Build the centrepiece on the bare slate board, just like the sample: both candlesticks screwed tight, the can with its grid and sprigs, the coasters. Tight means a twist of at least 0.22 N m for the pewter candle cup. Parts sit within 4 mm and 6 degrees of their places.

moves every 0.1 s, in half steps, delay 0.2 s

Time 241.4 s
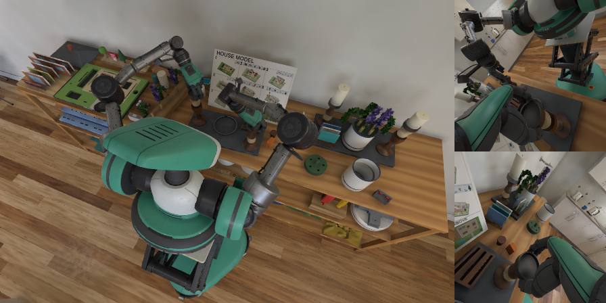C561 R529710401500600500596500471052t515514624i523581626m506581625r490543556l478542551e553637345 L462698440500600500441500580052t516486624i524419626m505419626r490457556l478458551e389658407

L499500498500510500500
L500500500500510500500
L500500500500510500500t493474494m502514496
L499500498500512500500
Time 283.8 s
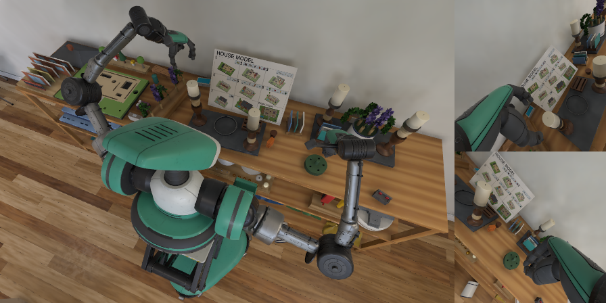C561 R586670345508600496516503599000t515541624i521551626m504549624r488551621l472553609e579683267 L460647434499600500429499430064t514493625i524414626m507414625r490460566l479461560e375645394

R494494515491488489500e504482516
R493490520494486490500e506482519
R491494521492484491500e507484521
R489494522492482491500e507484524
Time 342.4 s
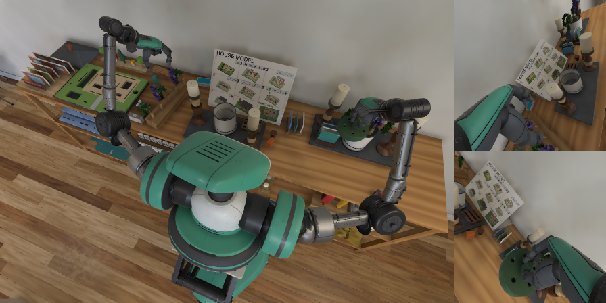C561 R616663372500600500500500600010t516533624i524558626m506557625r490543556l478542551e621681296 L434657441500600500416500445064t514493625i524414626m507414625r490460566l479461560e394672379

hold
hold
hold
B500502500
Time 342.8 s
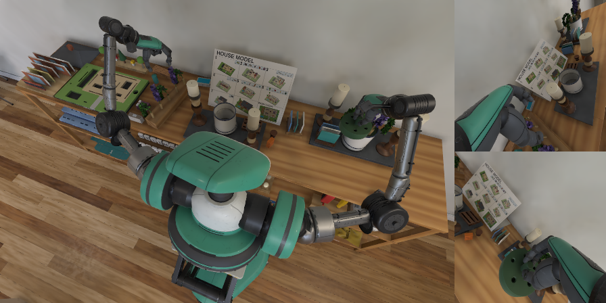C561 R616661372500600500502500600010t516533624i524558626m506557625r490543556l478542551e621677296 L434657441500600500416500445064t514493625i524414626m507414625r490460566l479461560e394672379

B500506500
B500513500
B500520500
B501527500
B501534500
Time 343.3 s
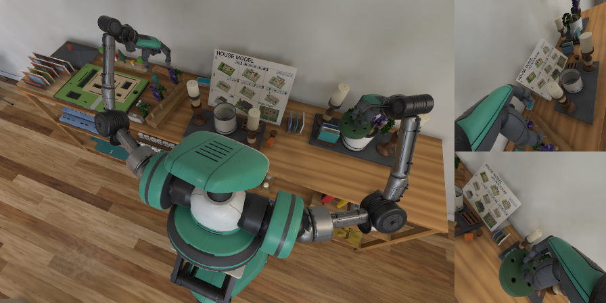C561 R615661372500600500502500600010t516533624i524558626m506557625r490543556l478542551e618677297 L432657441500600500416500445064t514493625i524414626m507414625r490460566l479461560e392672380

B501540500
B501545500
B501550500
B501555500
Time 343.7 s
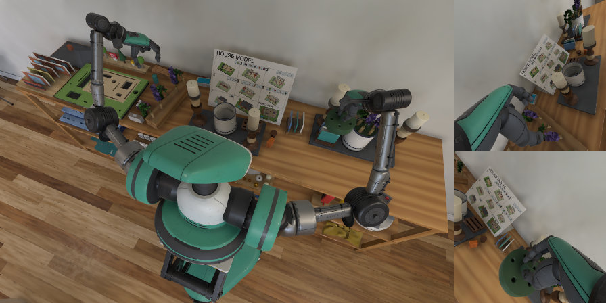C561 R602661378500600500502500600010t516533624i524558626m506557625r490543556l478542551e606677302 L419657447500600500416500445064t514493625i524414626m507414625r490460566l479461560e379672386

B501559499
B501563500
R498498501 B501565500
B501567500
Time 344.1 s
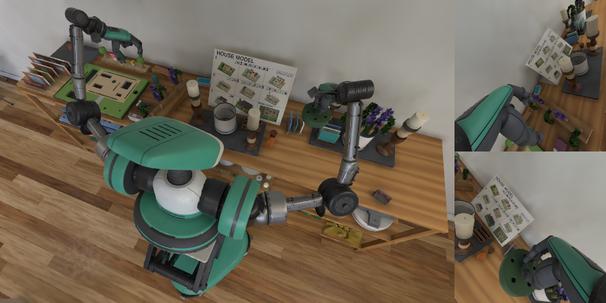C561 R581661386500600500502500600010t516533624i524558626m506557625r490543556l478542551e585677310 L399657455500600500416500445064t514493625i524414626m507414625r490460566l479461560e359672394

B501568499
B501569500
B501568500
B501567500
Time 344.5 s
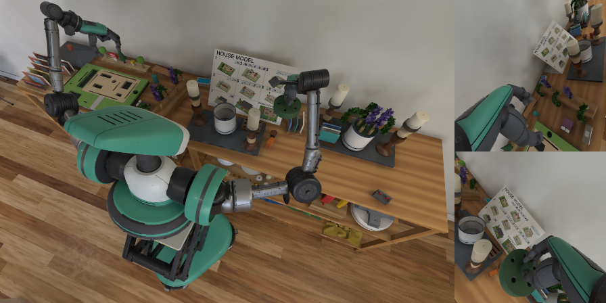C561 R555661397500600500502500600010t516533624i524558626m506557625r490543556l478542551e559677321 L373657466500600500416500445064t514493625i524414626m507414625r490460566l479461560e333672405

B502565500
B502562500
B501558500
B501555500
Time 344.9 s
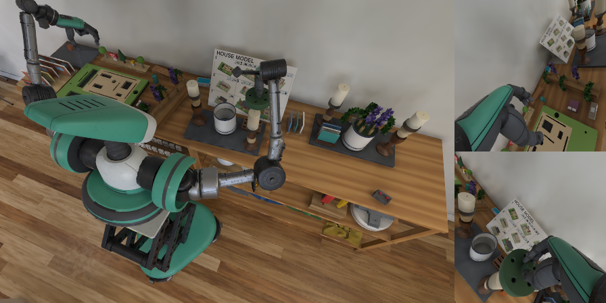C561 R529661408500600500502500600010t516533624i524558626m506557625r490543556l478542551e534677332 L347657477500600500416500445064t514493625i524414626m507414625r490460566l479461560e307672415

B501551500
B501546499
B500539500
B500533500
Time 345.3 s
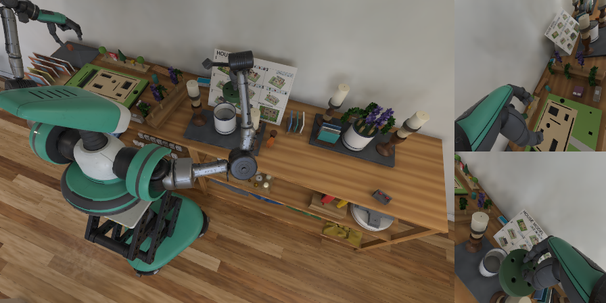C561 R507661417500600500502500600010t516533624i524558626m506557625r490543556l478542551e512677341 L325657486500600500416500445064t514493625i524414626m507414625r490460566l479461560e286672424

B500527500
B501521499
B501513500
B500506500
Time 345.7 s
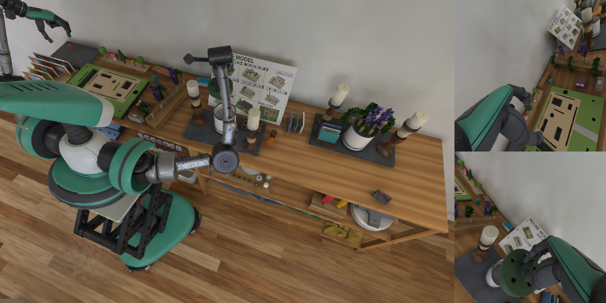C561 R494661422500600500502500600010t516533624i524558626m506557625r490543556l478542551e499677346 L312657491500600500416500446064t514493625i524414626m507414625r490460566l479461560e272672430

hold
hold
hold
hold
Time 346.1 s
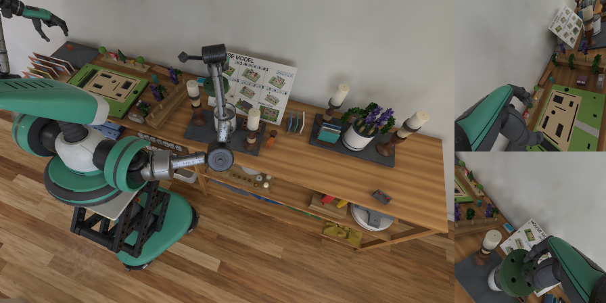C561 R491661423500600500502500600010t516533624i524558626m506557625r490543556l478542551e495677347 L309657493500600500416500446064t514493625i524414626m507414625r490460566l479461560e269672431

hold
hold
hold
R505510502
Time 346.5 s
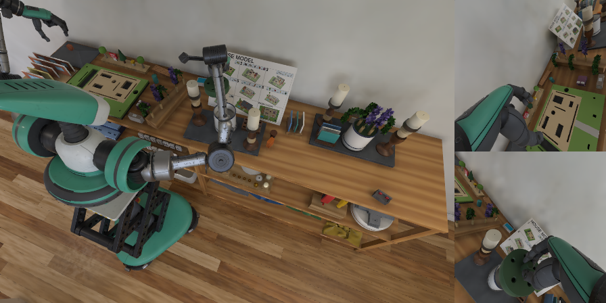C561 R491661423500600500502500600010t516533624i524558626m506557625r490543556l478542551e495677347 L309657493500600500416500446064t514493625i524414626m507414625r490460566l479461560e269672431

R510522506500498500500
R519544510500496500500
R528562514500494500500
R535580517500492500500
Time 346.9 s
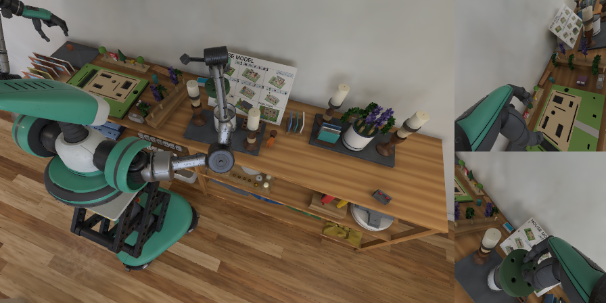C561 R492663424500600500502500600010t516533624i524558626m506557625r490543556l478542551e495678346 L309657492500600500416500446064t514493625i524414626m507414625r490460566l479461560e269672431

R539588520500490500500
R539592520500490500500
R536590519502492499500
R528580517502494499500
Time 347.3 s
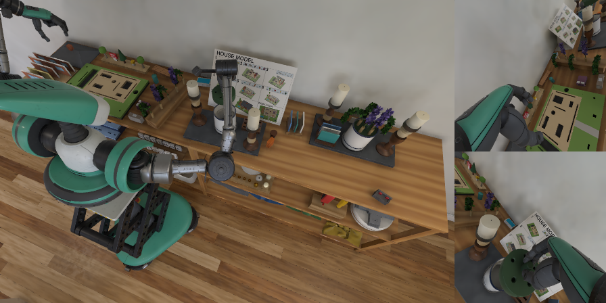C561 R499679427500600499496501600010t516533624i524558626m506557625r490543556l478542551e496683339 L309657492500600500416500446064t514493625i524414626m507414625r490460566l479461560e269672431

R519564510
R510544506500498500500
R504526503
R500512500t501512496i499491496
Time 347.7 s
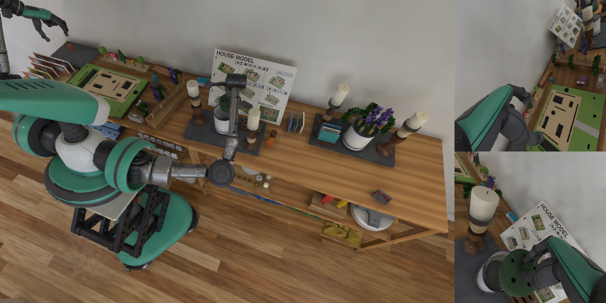C561 R505696430500600500491500600010t516533624i524558626m506557625r490543556l478542551e496686334 L309657493500600500416500446064t514493625i524414626m507414625r490460566l479461560e269672431

hold
hold
Rt502513497i498493498
R497498499
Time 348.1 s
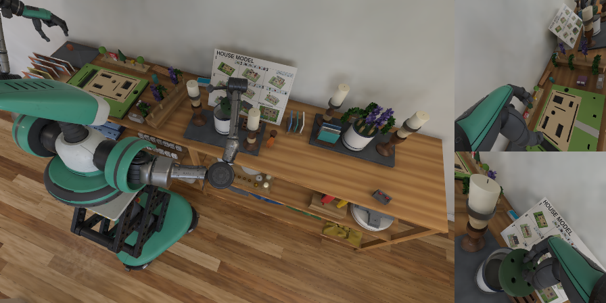C561 R506700431500600500491500600009t515532624i525557625m506557625r490543556l478542551e495686333 L309657493500600500416500446064t514493625i524414626m507414625r490460566l479461560e269672431

R490500499501500497500
R482504496503500494500
R469510494506500490500
R462514494506502490500
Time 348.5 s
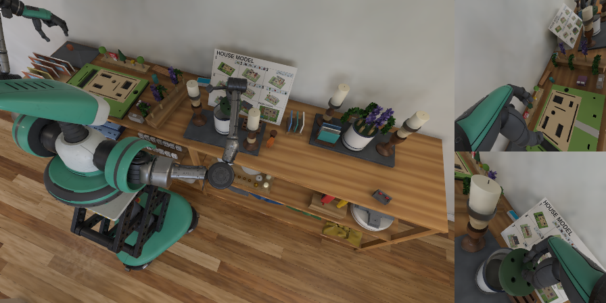C561 R505700431501600500491500600009t516532625i524558626m507557625r490543556l478542551e495686332 L309657493500600500416500446064t514493625i524414626m507414625r490460566l479461560e269672431

R468516495505500493500
R480514497
R490514499499500503500
R497512499499500507500
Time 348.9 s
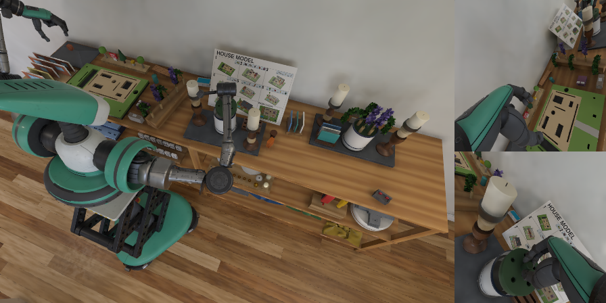C561 R499702430508600504491497600009t516533625i524558626m507557625r490543556l478542551e495683326 L309657492500600500416500446064t514493625i524414626m507414625r490460566l479461560e269672431

R502512499500500512500
R504514500500500512500
R503524501499500507500
R501532502
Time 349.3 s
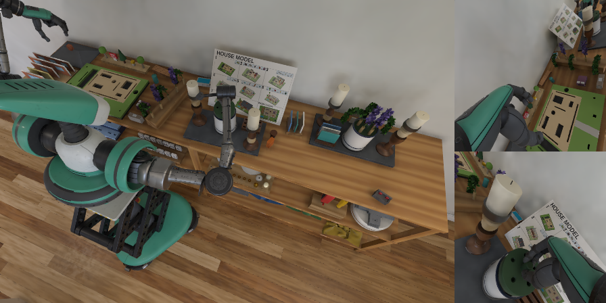C561 R497706430503600504491497600010t516533625i524558626m507557625r490543556l478542551e494683324 L309657493500600500416500446064t514493625i524414626m507414625r490460566l479461560e269672431

R501534502
R501530502
R500522500
R500512500
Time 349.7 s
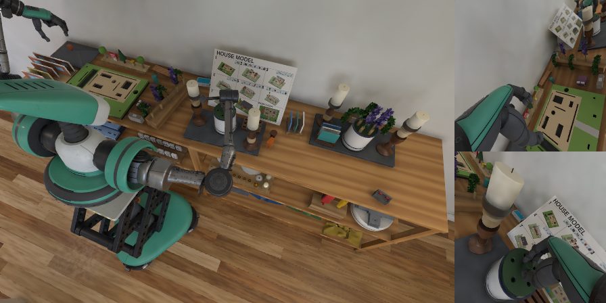C561 R498712430500600503491497600010t516532625i524558626m507557625r490543556l478542551e494683323 L309657493500600500416500446064t514493625i524414626m507414625r490460566l479461560e269672431

R500504500
hold
hold
hold
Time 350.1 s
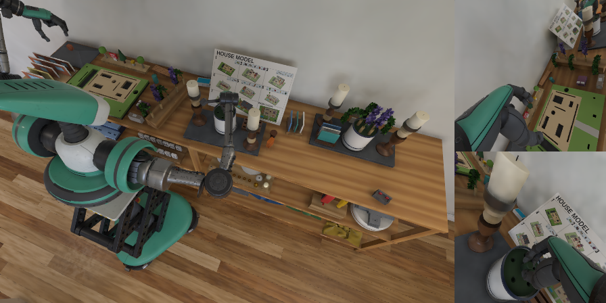C561 R498715430500600503491497600009t516532625i524558626m507557625r490543556l478542551e494683323 L309657492500600500416500446064t514493625i524414626m507414625r490460566l479461560e269672431

hold
R500502500
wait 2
R498500501
R498498501500498500500
R500498500500496500500
R500498500501494502500
R500500500
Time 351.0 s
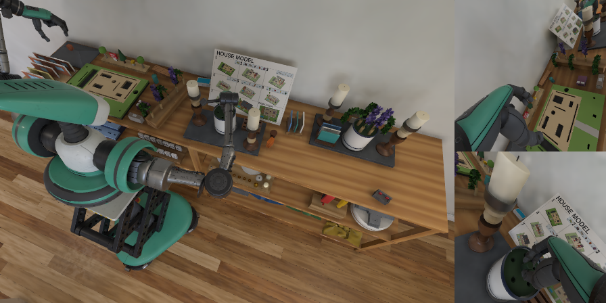C561 R498715430500600503490497599009t516533625i524558626m507557625r490543556l478542551e494683323 L309657492500600500416500446064t514493625i524414626m507414625r490460566l479461560e269672431

R499502498500498500500
hold
hold
hold
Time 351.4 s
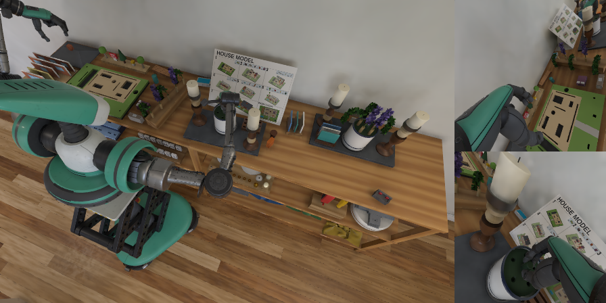C561 R498715430500600503488497599009t516533625i524558626m507557625r490543556l478542551e494683323 L309657492500600500416500446064t514493625i524414626m507414625r490460566l479461560e269672431

Rt500509497i499494498m499496498
Rt500503499i499498499m500499499
Rt500499500i500501500m500501500
Rt500499500i500501500
Rt500498500i500502500m500502500
Rt500498500i500502500m500503500
Rt500495500i500507500m500508500r500499501l500499501
Rt500491500i499511500m500512500r500499502
Rt500486500i499515500m500515500r500498506l501498505
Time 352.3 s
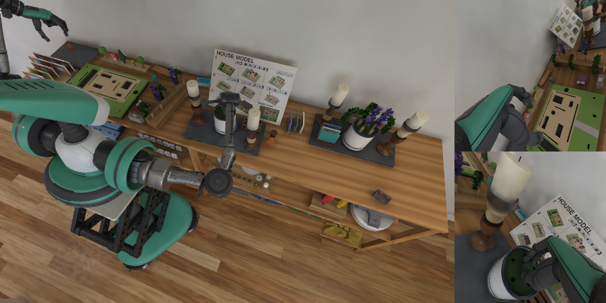C561 R498715430500600503488497599015t516530625i525561626m506559625r490543556l478542551e494683323 L309657493500600500416500446064t514493625i524414626m507414625r490460566l479461560e269672431

Rt499491500r500499504l501499504
Rr500499507l501498504
Ri500501499r500499505l500500504
hold
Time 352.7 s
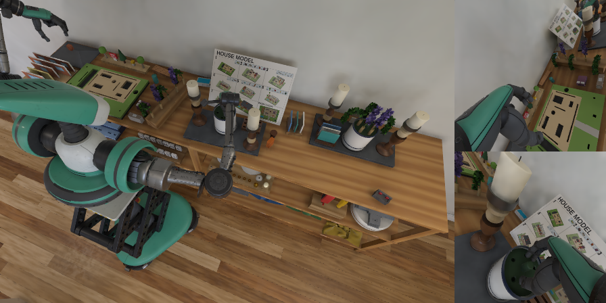C561 R498715430500600503488497599042t515518625i524575626m506574625r490541560l478540555e494683323 L309657492500600500416500446064t514493625i524414626m507414625r490460566l479461560e269672431

Rr500500502l500500502
R500498500r500500501
R500488500l501500501
R498474501
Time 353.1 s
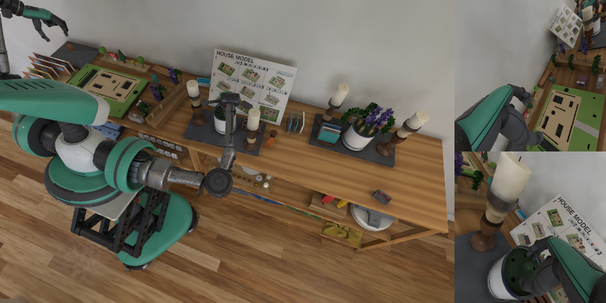C561 R498715430500600503488497599044t515517625i524576625m506576625r490540565l478539559e494683323 L309657492500600500416500446064t514493625i524414626m507414625r490460566l479461560e269672431

R493454508500502500500
R487440521500504500500e506512540
R475434542500508500500e507520570
R462436558499512498500e504530592
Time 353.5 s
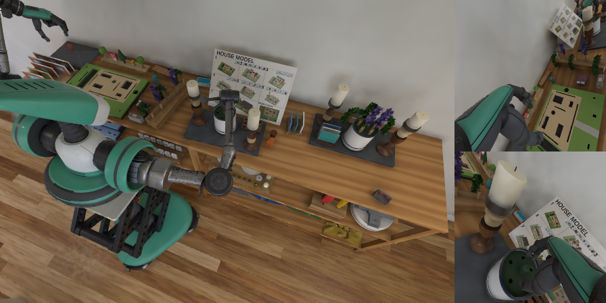C561 R497710431500600503489497599044t515517625i524576625m506576625r490540566l479539560e495684325 L309657492500600500416500446064t514493625i524414626m507414625r490460566l479461560e269672431

R450442574499514498500e498524614
R444444584499516498500
R438448585499518498500
R434452583499518498500
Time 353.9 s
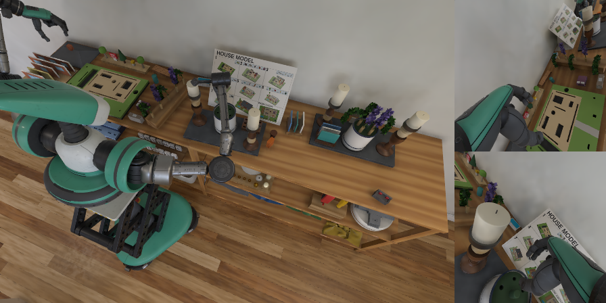C561 R490697442500600503496497600044t515517625i524576625m506576625r490540566l479539560e495689343 L309657492500600500416500446064t514493625i524414626m507414625r490460566l479461560e269672431

R425464574501518497500
R417476568501518497500
R407488559502518499500
R401496556500516500500
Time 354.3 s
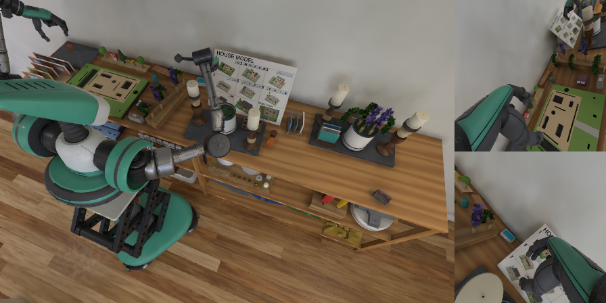C561 R477688459502600501509499600044t515517625i524576625m506576625r490540566l479539560e490687367 L309657493500600500416500446064t514493625i524414626m507414625r490460566l479461560e269672431

R395500554500516500500e451482571
R395500554499518498500e444478571
R396498552499518498500e436476570
R396500552500516500500e429480570
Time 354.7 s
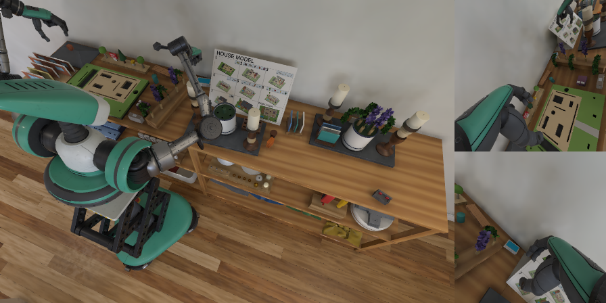C561 R456687472502600501521499598044t515517625i524576625m506576625r490540566l479539560e481684383 L309657493500600500416500446064t514493625i524414626m507414625r490460566l479461560e269672431

R397498553500516500500e422476565
R399502548500518500500e420478557
R407510530499518498500e433478540
R419522507501516497500e456478525
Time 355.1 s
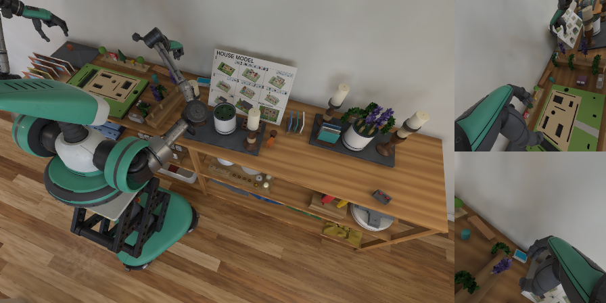C561 R435686483503600499533500594044t515517625i524576625m506576625r490540566l479539560e466679397 L309657493500600500416500446064t514493625i524414626m507414625r490460566l479461560e269672431

R438536475502516499500e490484506
R455554449500516500500e514504492
R470562443498514501500
R481562451498510501500
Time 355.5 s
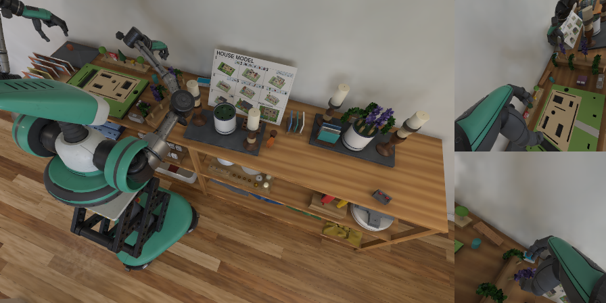C561 R417691485504600499545499589044t515517625i524576625m506576625r490540566l479539560e456675403 L309657493500600500416500446064t514493625i524414626m507414625r490460566l479461560e269672431

R490550469
R497534486498502501500
R498516497
hold
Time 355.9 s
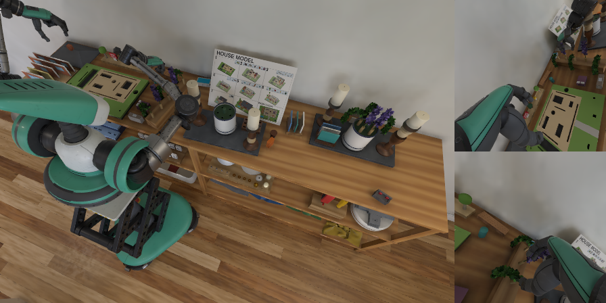C561 R413703475504600498551500586044t515517625i524576625m506576625r490540566l479539560e460680401 L309657492500600500416500446064t514493625i524414626m507414625r490460566l479461560e269672431

hold
hold
R501510497
R503522496
R504538495
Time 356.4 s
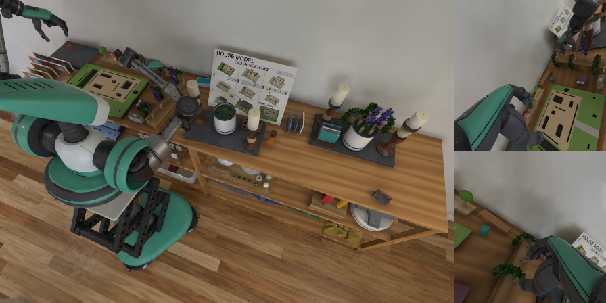C561 R413705475503600497552500586044t515517625i524576625m506576625r490540566l479539560e460681401 L309657492500600500416500446064t514493625i524414626m507414625r490460566l479461560e269672431

R503548494
R503552494
R503546496e509516492
R502534499
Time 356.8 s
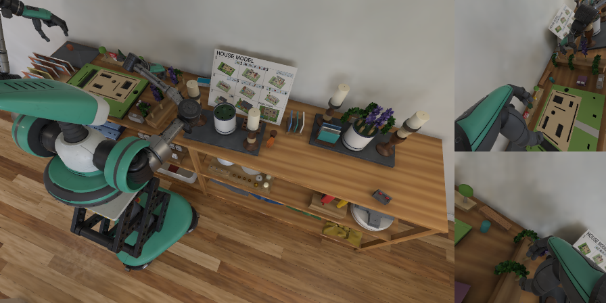C561 R413712474503600497552500586044t515517625i524576625m506576625r490540566l479539560e462685400 L309657493500600500416500446064t514493625i524414626m507414625r490460566l479461560e269672431

R503520501
R500510500
hold
hold
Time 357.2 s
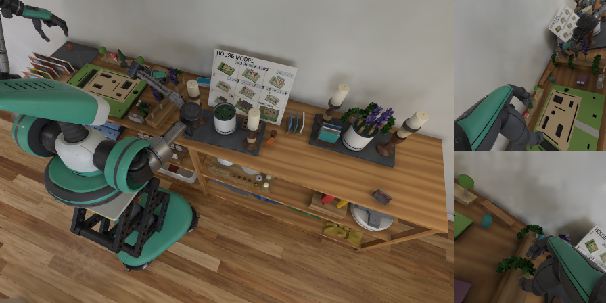C561 R414720474504600497552500586044t515517625i524576625m506576625r490540566l479539560e463688399 L309657493500600500416500446064t514493625i524414626m507414625r490460566l479461560e269672431

hold
Rt500506500i498498500m499498500
Ri499498500
Rt500506500
Rt500506500i500498501m499498501
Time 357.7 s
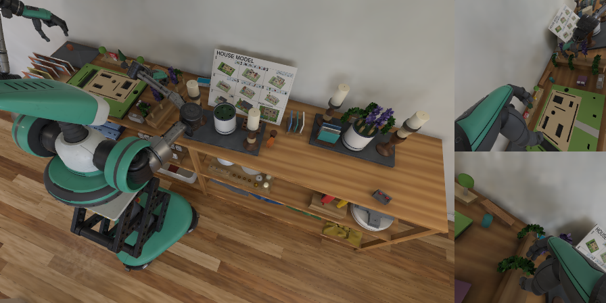C561 R413721474504600497552500586041t515519625i523575625m506575625r490540566l479539560e463689399 L309657493500600500416500446064t514493625i524414626m507414625r490460566l479461560e269672431

Rt500506500
Rt501506500m499498501
Rt501506500i500498501m499498501
Rt501506499i500498500m499498500
